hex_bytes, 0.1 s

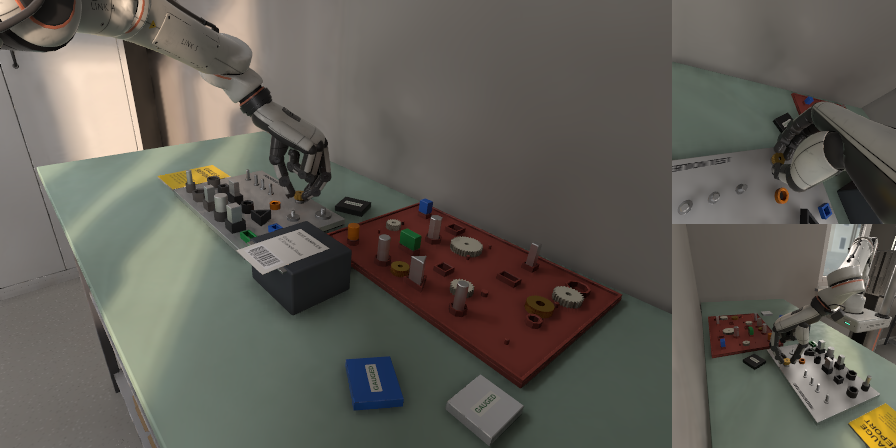R -67 349 823, 0 100 0, 100 0 0, 15, tips 21 47 176, 34 84 177, 9 82 178, -14 61 80, -31 59 72. Base. Camera 394, 2 46 89, 100 -3 0

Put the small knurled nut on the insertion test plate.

800800800800800800E4C7FA7D380680681A806800814806800800800800800800800800800
